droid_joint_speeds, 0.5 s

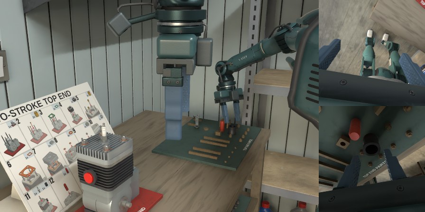R joints 99 90 -133 59 -65 79 16, 230 -659 72, -19 26 -95, -81 -58 0, 45. L joints 137 47 -115 119 122 -86 64, 357 178 359, 0 0 -100, 0 -100 0, 110. Torso joints 485. Base. Camera 307 642 516, 16 -94 -29, -99 -17 0

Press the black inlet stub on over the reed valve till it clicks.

[-0.09, -0.06, -0.06, -0.05, 0.12, -0.09, -0.06, 0.60, 0.00, 0.00, 0.00, 0.00, 0.00, 0.00, 0.00, 0.00, 0.000, 0.000, 0.000, 0.000]
